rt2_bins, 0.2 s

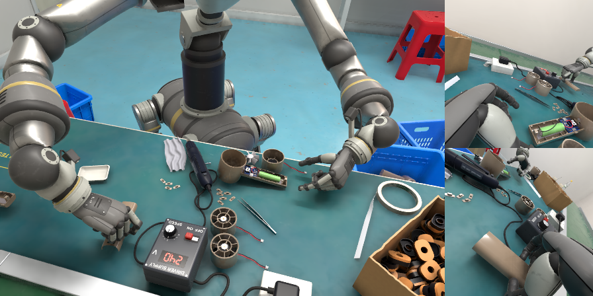R 621 -488 773, 0 -1 -100, 60 80 -1, 17, tips 14 18 91, 14 59 91, 5 37 55, -8 35 48, -18 34 44. L 685 -84 790, -57 -66 -49, -76 65 1, 44, tips 12 0 104, 13 -76 105, 5 -36 62, -8 -33 56, -18 -33 50. Camera 1040 -505 1316, -65 38 -65, 50 87 2

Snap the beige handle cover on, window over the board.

0 125 140 146 125 127 108 248 128 128 128 128 128 128 128 128 128 128 128 128 128 128 128 128 128 128 128 128 128 140 128 125 128 128 132 128 128 128 128 128 128 128 128 128 128
